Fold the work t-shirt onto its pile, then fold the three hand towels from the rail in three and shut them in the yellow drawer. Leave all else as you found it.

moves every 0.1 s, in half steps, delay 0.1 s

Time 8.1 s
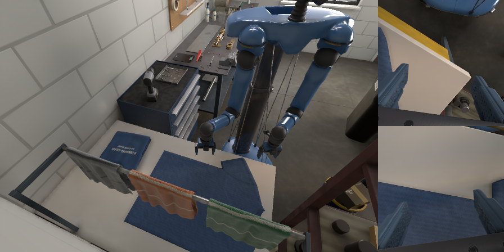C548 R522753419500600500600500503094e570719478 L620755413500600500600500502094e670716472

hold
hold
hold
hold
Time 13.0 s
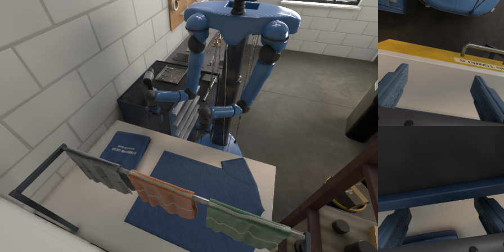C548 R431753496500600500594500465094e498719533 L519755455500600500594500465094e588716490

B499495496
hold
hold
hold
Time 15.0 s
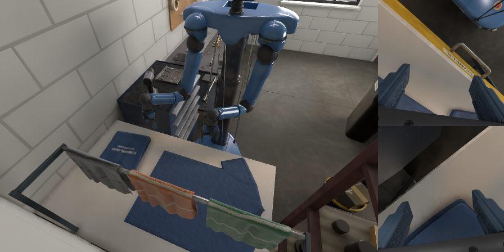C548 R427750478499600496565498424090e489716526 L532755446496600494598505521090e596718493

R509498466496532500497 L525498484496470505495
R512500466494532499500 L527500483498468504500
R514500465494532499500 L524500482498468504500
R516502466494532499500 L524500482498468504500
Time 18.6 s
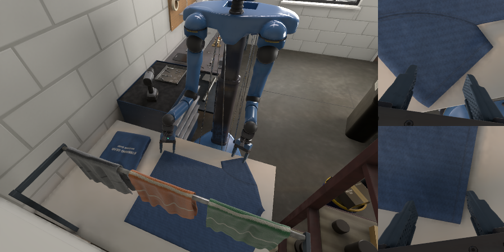C548 R460764428492590458400493503074e500718524 L577765414478590462423507563070e612719513

R512518490491526489500 L519512488501474513500
R508510495494516494500 L510508494501484509500
hold
hold
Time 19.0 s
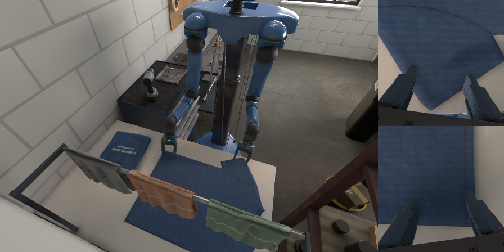C548 R462767426491588454402499519070e501718525 L580767412476588460414500551070e612719514

L500498500
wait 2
R500500500 L500500500
R502506499 L501506497
R502514499 L501514494
R502518499 L502516492
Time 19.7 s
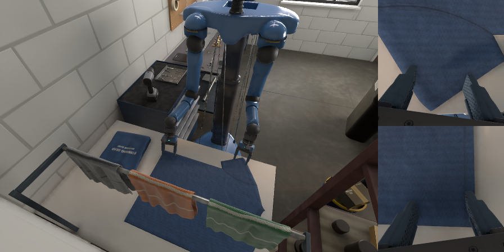C548 R462767426491588454402499519070e501718525 L580767412476588460414500551070e612719513

R503516498 L500516493
R503510501 L500512496
R501506502 L500508500
R500506500 L500506500
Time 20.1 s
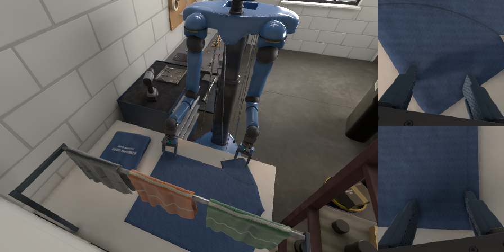C548 R463771426491588454402499519070e502718526 L580771410476588460414500551070e612719512

R500506500 L500506500
R500508500 L500508500
hold
R500508500502500499500
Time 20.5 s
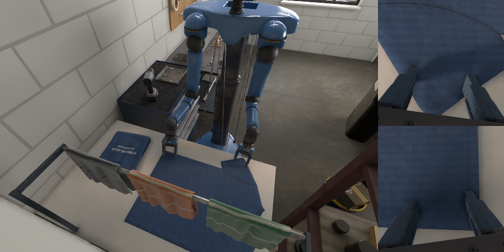C548 R463771426491588453402499519070e502718525 L580771410476588459414500551070e611719512

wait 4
L500510500
hold
L500508500
hold
hold
R503508501502500499493 L500508500500500500493
R504508500 L499508498
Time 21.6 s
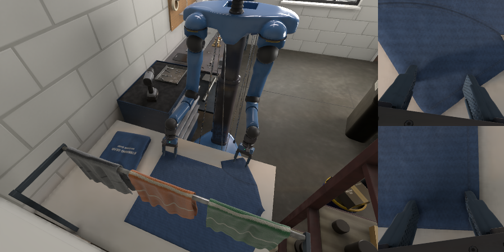C548 R463771426491588454402500519070e501718525 L580771410475588459414500551070e611719512

R506510498500500500490 L501508497502500499490
R506508498500500500490 L500510496502500499490
R507508500502500499490 L498508494502500499490
R506508498502500499490 L498508497502500499490
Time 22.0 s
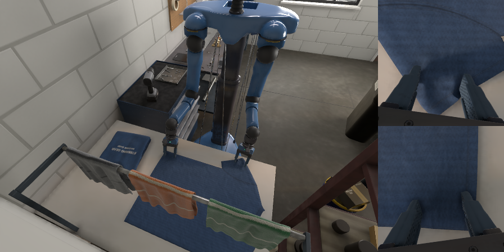C548 R464771426491588453402500519060e502718526 L580771410475588460414500551060e611719511

R508510497502498499490 L498510497500500500490
R509510499502498499490 L498508497500500500490
R507508500502500499490 L500508496
R507510500502500499490 L498508494502500499490
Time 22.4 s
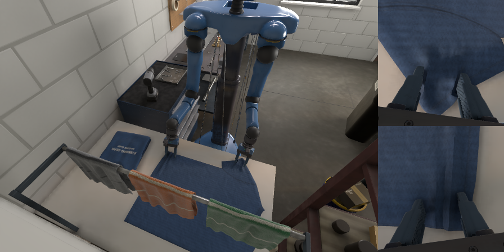C548 R465771425491588453402500518043e502718526 L580771409475588459414500551050e611719511

R504510500503500501490 L500508496502500499490
R506510498 L498508497502500499490
R506508498502500499494 L498508497502500499490
R507508500 L498508497502500499494
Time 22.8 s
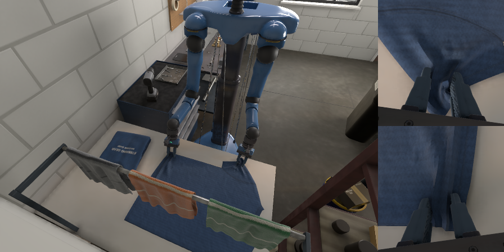C548 R466771425491588453402499518025e502718526 L580771408475588460414500551030e611719510

R507508500502500499494 L500508496500500500490
R507508500
R506508498502500499493 L501510497502498499491
R506510498 L500508496
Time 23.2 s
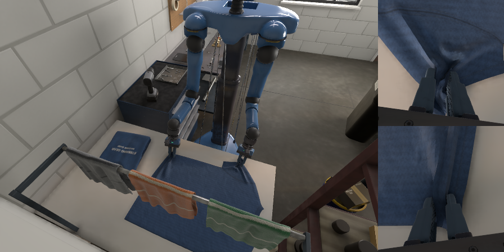C548 R467771425491588453402500518014e503718526 L579771408475588459414499551014e611719510

R506510498502500499495 L498508497501500497496
R507510500
R507510500 L498510497
R507510500 L498508494
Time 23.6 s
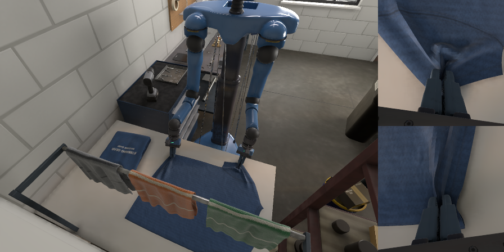C548 R468771424491588453402500519007e503718526 L579771407476588459414500551007e611719509

R506510498
R504508500
hold
hold
hold
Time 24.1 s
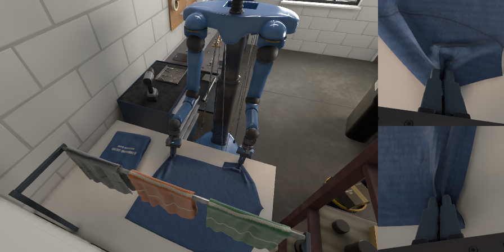C548 R469771424491588454402500519007e503718526 L579771407476588459414500551007e611719508

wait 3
R502506503 L501504502
R504502507 L503500508503500501500
R505498511 L505494511
R505492516502500499495 L506488513502500499500
R505490518 L507486519
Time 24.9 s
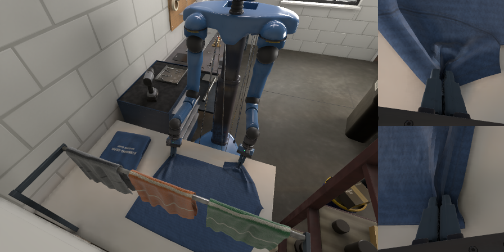C548 R470771426491589454402500519007e504719528 L580770409476589460414499551007e611719510

R505488518 L508486524502500499500
R507492522 L509490525503500498500
R509494525 L510492524503500498500
R508496528 L511494529503500498500
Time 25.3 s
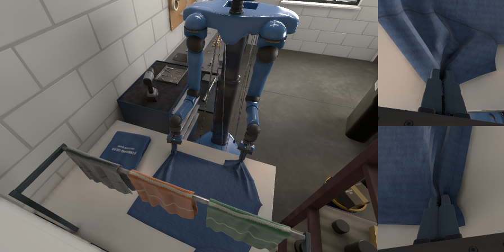C548 R471769431492589454402500519004e505719531 L581768414477590462414499551007e612719513

R509496530 L513494532503500498500
R511496533 L515494538505500497500
R512496537502500499500 L516494540505500497500
R511496540 L517496541505500497500
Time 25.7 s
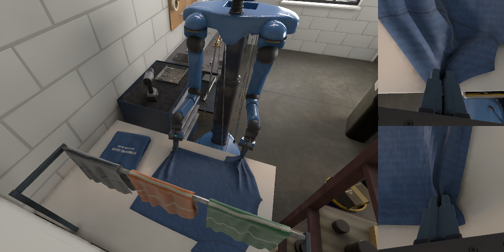C548 R473768437492589455402500519004e507720537 L584766421479591465414500551007e613718519

R514498541503500501500 L517496541505500497500
R515500543 L516496544507500496500
R516498544502500499500 L518496548507500496500
R515496547503500498500 L518496548505500497500
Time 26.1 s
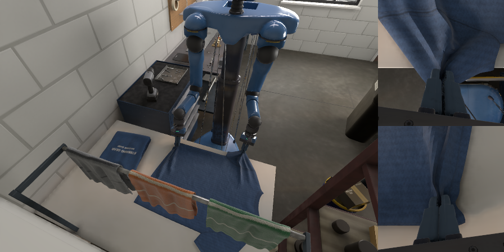C548 R477767448492589456402500519004e511719548 L589765432481593469414500551007e614716528

R515498547 L518498548507500496500
R515500547503500501500 L518498548507500496500
R517500546503500501500 L518498548507500496500
R516498544504500500500 L518500548507500496500
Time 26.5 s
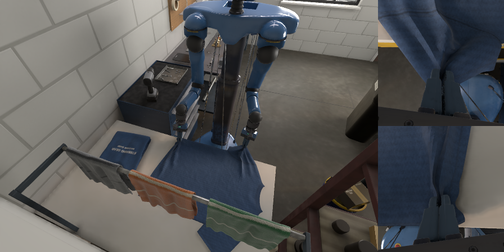C548 R481767458492590458402500519004e515718557 L593765442484595474414500551007e615713537

R515500543 L518500543507500496500
R514500541 L516500540507500496500
R513500536502500499500 L515500538505500497500
R512500530 L513500532505500497500
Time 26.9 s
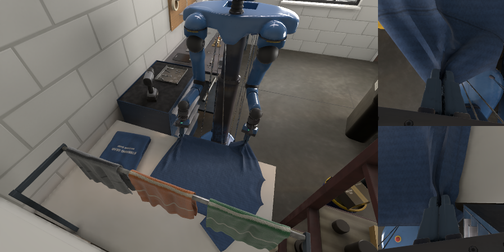C548 R483767466492591459402500519004e518716563 L596765451487597477414500551007e615710542

R509500525503500501500 L510500527
R505500516 L505500516
L503500505502500499500
hold
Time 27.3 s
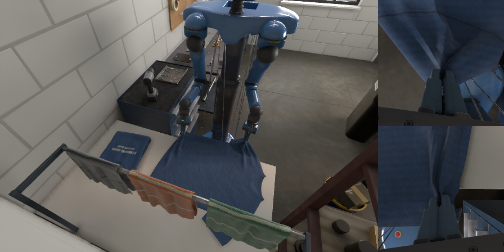C548 R485767471492592461402500519004e520715568 L598765455488597479414500551007e615708547

hold
hold
hold
hold
hold
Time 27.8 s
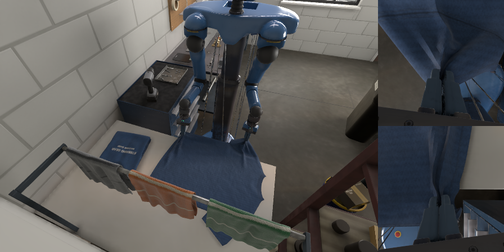C548 R485767471492592461402500519004e520715568 L598765455488597480414500551007e615708546

hold
R499496498 L498494497498500501500
R498492497499498498500 L497486492
R498490497 L497482488498502501500
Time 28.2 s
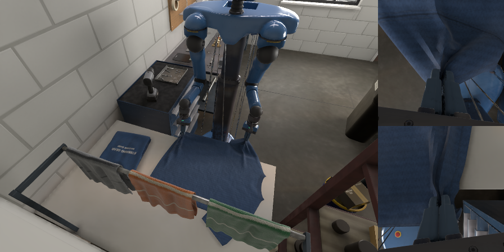C548 R485766470493592460402500518004e520715567 L597763454487597479414500551007e615708546

R497490495502500499500 L496482486498502501500
R496488493503500501500 L496480486498500501500
R496488493503498501500 L494478483
R496488493504498500500 L492478479498500501500
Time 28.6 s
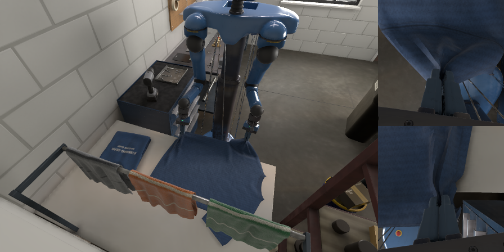C548 R484764469493592462402500517004e519716565 L596759451487597478414500551007e615710543

R496486493 L492476476
R496486490504500500500 L491476475498500501500
R495488489506500498500 L490476473
R494488487506498498500 L490476469498500501500
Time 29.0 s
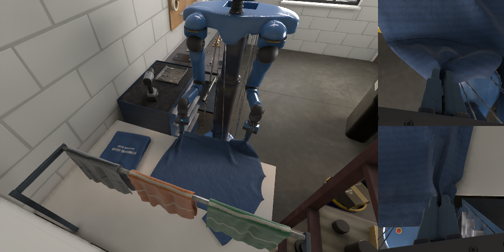C548 R483761467494594465401500517004e517717561 L594754445486596477414500551007e615713537

R493490488506498498500 L489476467
R493490485509500499500 L487476464
R494490483509500499500 L484476460
R493492481511498498500 L483476454
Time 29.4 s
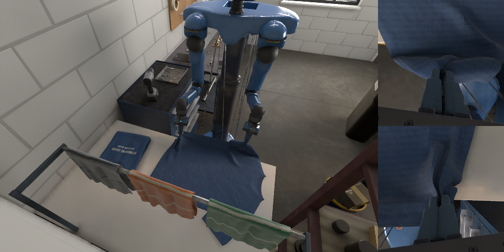C548 R482759464495595470401500516004e515718556 L592749439486596476414500551007e614715529

R492492479512498497500 L481476451
R491490478513498499500 L480478446
R490492476513500499500 L479480445
R490494476513500499500 L478486443
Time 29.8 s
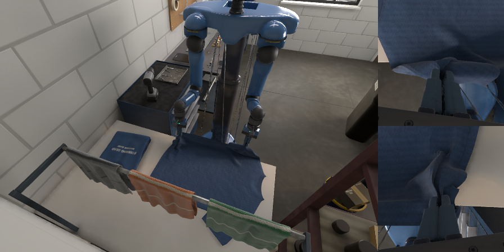C548 R480757459497598480401500515004e509720543 L587744426486596476414500551007e611719511

R490496476515498498500 L478490443
R491500478515498498500 L477496441503500498500
R491502478515498498500 L478504438507500496500
R490504476515498498500 L478510438512500493500
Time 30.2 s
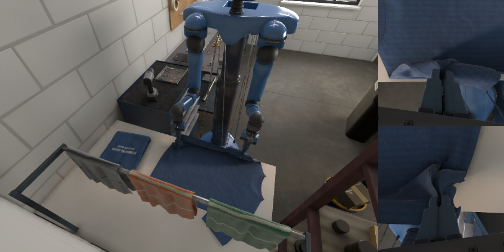C548 R478757454499600491401500514004e505719531 L582743412487597479414500551007e608719495

R488506474515498498500 L476514439517500489500
R488506477516498499500 L477516441520500487500
R489508479516500499500 L479518445520500487500
R491508482515500498500 L481518451520500487500
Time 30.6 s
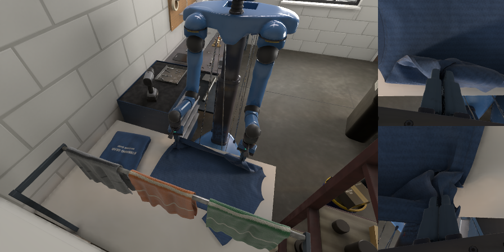C548 R475758448500600504401500513004e501717520 L577747399496600494414500551007e601715475

R492508484515500498500 L484518456519500488500
R493508485513500499500 L485518462517500489500
R493508488513498499500 L489520467515500490500
R494508490511498498500 L491522470514500491500
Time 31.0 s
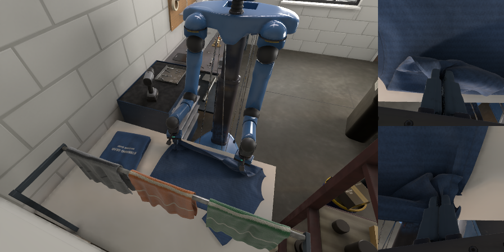C548 R474760445502599513401500513004e499715513 L574751391504600507414500551008e597710463

R495508489511500498500 L490522473514500491500
R496508490511500498500 L490522476514500491500
R496508493509500499500 L491522478512500493500
R496508493509500499500 L493522481510500494500
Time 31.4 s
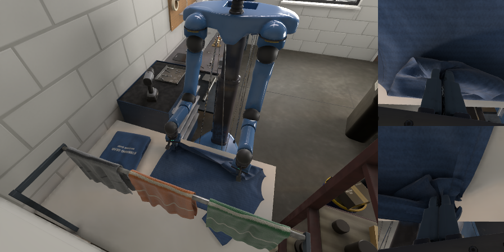C548 R473762443503598522401501513004e497712506 L572756386510598518414500551008e592702452

R497508495509500499500 L494522483510500494500
R497508495507500500500 L495520484508500495500
R498508497507500500500 L497518488508500495500
R498506497 L497516492508500495500
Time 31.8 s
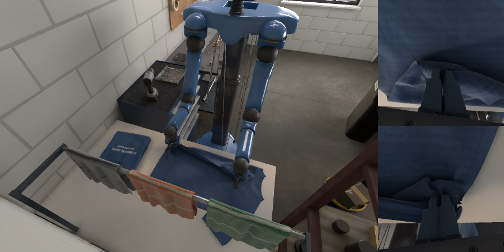C548 R472764442504596528401500513004e495710502 L570761382515596526414500551008e588694442

R499506498504500500500 L497514495505500497500
L498508497502500499500
hold
hold
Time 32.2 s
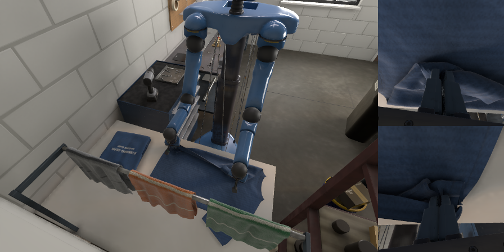C548 R472765441504595531401500513004e495708499 L570764381517594529414500551008e586686436

hold
hold
hold
hold
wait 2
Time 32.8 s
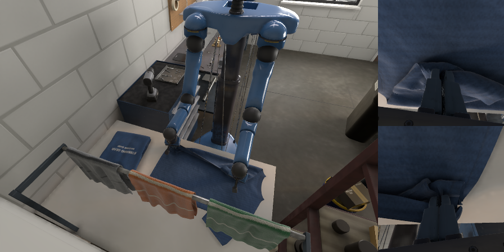C548 R472765441504595531401500513004e495708499 L570764381517594529414500551008e586686436

hold
R500500500500500500510 L501500502502500499505
R500500500500500500508
hold
hold
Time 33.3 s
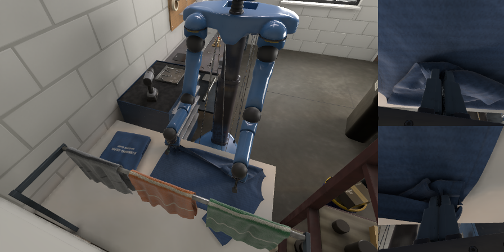C548 R472765441504595531401500513004e495708499 L570764381517594530414499551008e585685435

L500498500
hold
R500498500
R498494497 L499496498
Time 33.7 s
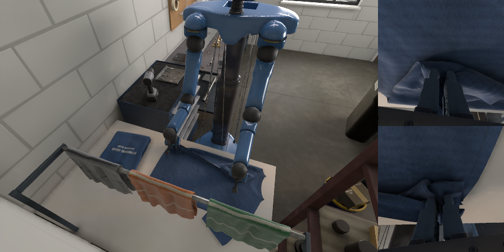C548 R472765441504595531401500513012e495708499 L570764381517594530414500551013e585685436

R496490493500500500504 L500490496500500500504
R495490489 L498488494
R496490486500500500510 L498488494500500500510
R495488484 L497488495
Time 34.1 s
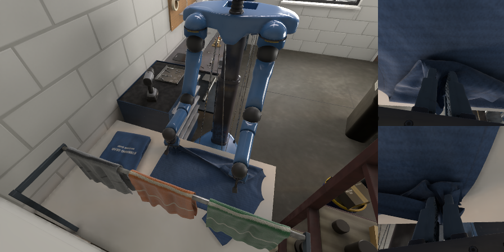C548 R471763439504595531401500513018e494707497 L569762380517594530414500551023e585684435

R494488483500500500514 L497490495500500500509
R493488485 L498488494
R493486485500500500512 L497486492500500500512
R495484489 L498482494
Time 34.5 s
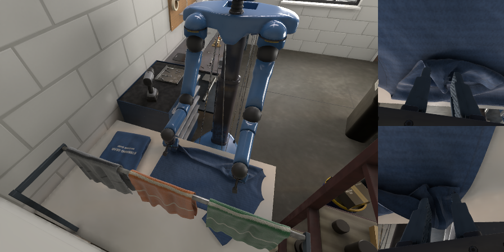C548 R470761436504595531401500513038e493705494 L569759378517594530414500551038e585683434

R496482490498498501500 L498480497
R497482492494496499500 L499482498497502502500
R498482494490492499504 L499484498493506504504
R497482495487488499500 L501486497493510507500
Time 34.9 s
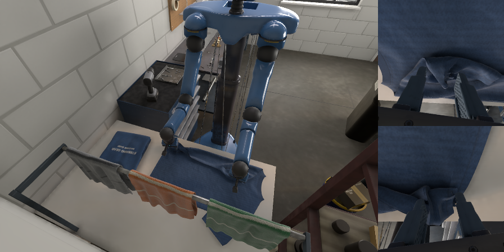C548 R469757434504596528401501511048e492704492 L568756377516595528415500552048e585684434

R495482492487486499500 L500486496492512510500
R491484489487484499500 L500486496490516511500
R491488489487482499500 L498488494490518511500
R488490489487480499500 L500488493492520510500
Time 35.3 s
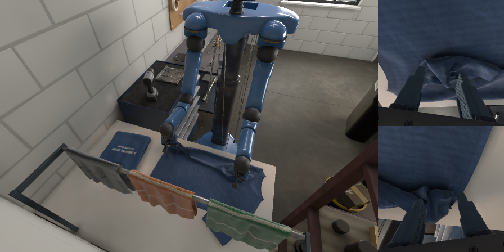C548 R467754432502598519400503499048e492706495 L568753376512597519421497561048e587690440

R487490487487478499503 L500488493492522510503
R484492486489476497500 L497492492492526510500
R483494485489474497500 L498492489492528510500
R479496482490472499500 L499492491492530510500
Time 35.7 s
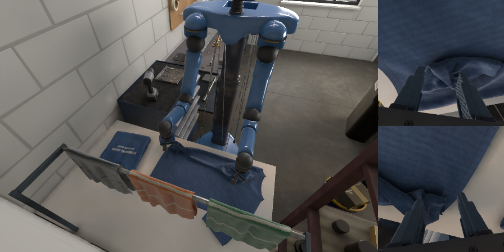C548 R464752428501600509402503479050e491706496 L568750374507599511436496577048e590695444

R478496483490472499500 L498492489493532507500
R475496483490470499500 L498494489493536507500
R472496482493468500500 L498496489493536507500
R472496482494468502500 L498496489493536507500
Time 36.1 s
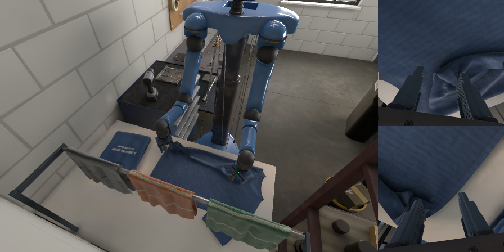C548 R458751424501600503410502457051e489705495 L568749372503600504459498591051e591697445

R476498484494470502500 L499496487493534504500
R484498489496480500500 L500498493497522502500
L501498497498508501500
R500500500500498500500
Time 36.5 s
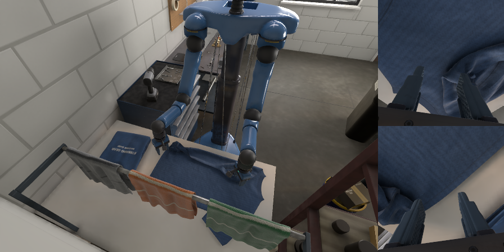C548 R454751422500600500417500444051e487704494 L567749370501600500475500597051e591697446

L500498500500500500500
R501500502500500500497
R504500507497498502497 L500500504497496502500
R507500515490494504500 L502500511493492504500
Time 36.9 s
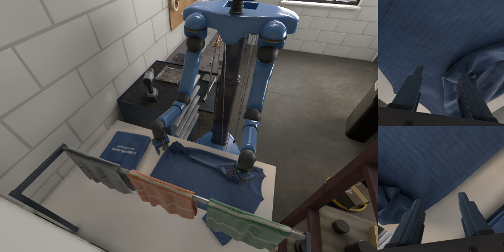C548 R455751422500600500418500443051e487704494 L567748370500600500475500597051e591697446

R511500521486492504500 L505500518492490505500
R512498526484490505500 L504500521491486508497
R514500529484488508500 L505502523489484509500
R515502531480486510497 L505502523489484509500
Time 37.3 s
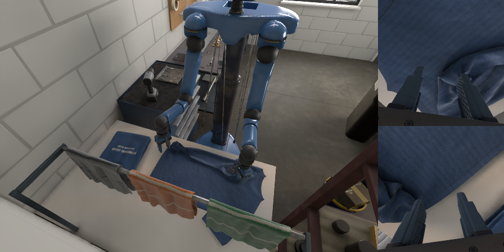C548 R457751427495599487423488437048e492711506 L568749374495600492464506593051e594704454

R518502532479486511500 L503504524488482510500
R516502533480486513500 L504504526488482510500
R517502534480484513500 L505506527487482513500
R518502536478484514496 L506506525487480513500
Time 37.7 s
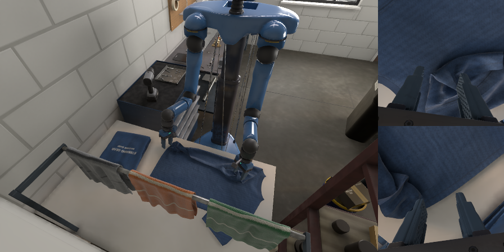C548 R460751434489596473431473433045e498716518 L569749379489598482453511588051e597709462

R518504536476486515500 L506506525487480513500
R519504533476486515500 L506506525488480515500
R518504532477486517500 L506508525488480515500
R515504531477486517497 L508508524488482515497
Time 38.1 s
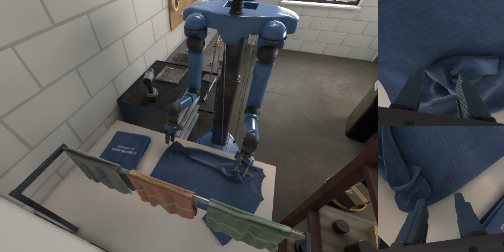C548 R465752442482586453445451432041e508720540 L570751385482593469437513576048e602716478

R515508531477488517500 L508510521489482516500
R515510531478488518500 L508510521489482516500
R515512528480490517500 L507512519489484516500
R514514526480490517497 L506514520491486515500
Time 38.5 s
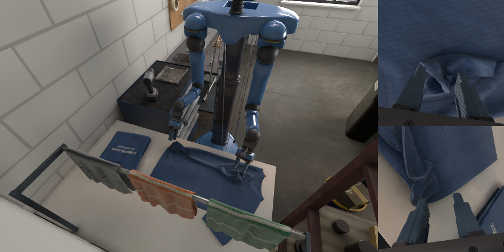C548 R468754449477575438459434437038e516718557 L572753390475588459426510566045e606719490

R513514525480490517500 L506514517492486514500
R512516523482492516500 L507514515492486514497
R510516520484494515500 L504516514492488514500
R509518518485494514500 L504516514493490511500
